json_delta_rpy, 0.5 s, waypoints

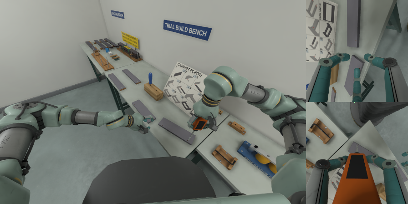R 360 -233 203, 0 0 -100, 63 77 0, 36, tips 0 -29 145, 25 15 145, -17 10 146. L 455 -1 89, 36 -60 -71, -87 6 -49, 41, tips 0 29 147, 25 -14 146, -25 -14 147. Base. Camera 107 -4 621, 70 -5 -71, -7 -100 0

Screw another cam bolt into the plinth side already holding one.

{"right": {"position": {"x": -0.1, "y": -2.0, "z": 0.0}, "rotation": {"roll": -0.2, "pitch": 0.2, "yaw": 0.0}, "grip": 0.15, "thumb": {"thumb_x": 0.0, "thumb_y": 33.2, "thumb_z": -18.8}, "index": {"index_x": -36.8, "index_y": -27.9, "index_z": -32.7}, "middle": {"middle_x": 32.1, "middle_y": -18.0, "middle_z": -23.1}}, "left": {"position": {"x": -0.1, "y": 0.0, "z": 0.0}, "rotation": {"roll": 0.1, "pitch": 0.0, "yaw": 0.0}, "thumb": {"thumb_x": 0.0, "thumb_y": 0.1, "thumb_z": -0.1}, "index": {"index_x": -0.1, "index_y": 0.2, "index_z": 0.0}, "middle": {"middle_x": 0.1, "middle_y": -0.2, "middle_z": 0.0}}, "base": {"forward": 0.0, "left": -9.2, "turn_left": 2.3}}
